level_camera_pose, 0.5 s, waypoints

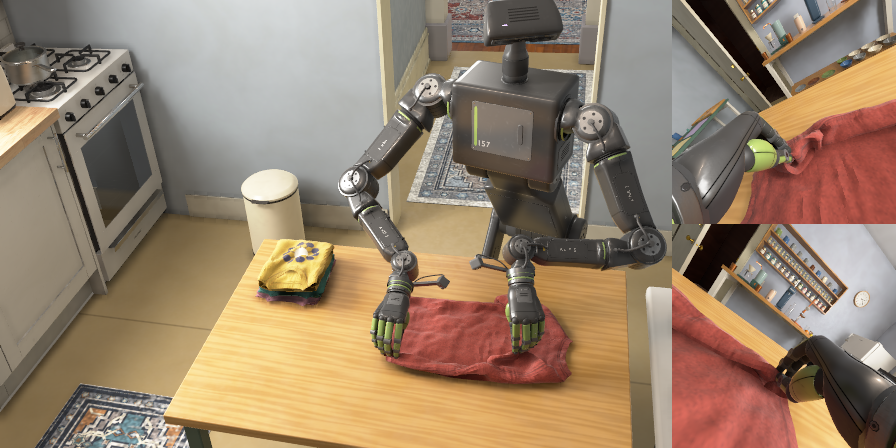R 21 1321 1377, -17 82 -55, -23 -57 -79, 0, tips 18 47 121, 22 59 126, 4 54 124, -12 51 122, -27 54 109. L 296 1293 1338, -10 95 -29, -2 29 96, 0, tips 13 -44 125, 17 -55 126, 1 -51 127, -13 -47 122, -28 -49 109. Base. Camera 1352, -5 56 82, 100 9 0
R505830594483582445477443421000t500500500i500500500m500500500r500500500l500500500 L574823585490595471498529596000t500500500i500500500m500500500r500500500l500500500 B500500500

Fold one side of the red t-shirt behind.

R505831595483581444478442422000t501516492i497484494m501495498 L575827589489593465492534594000t506466485i503519492m503511495
